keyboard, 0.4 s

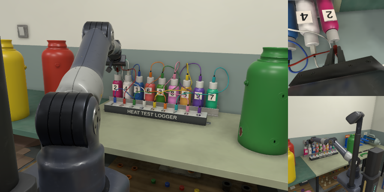R -151 166 1280, 0 58 82, -100 -1 1, 12. Base. Camera 375, 1 25 97, 100 -2 0

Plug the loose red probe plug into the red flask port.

> f15 s1 k1 x12
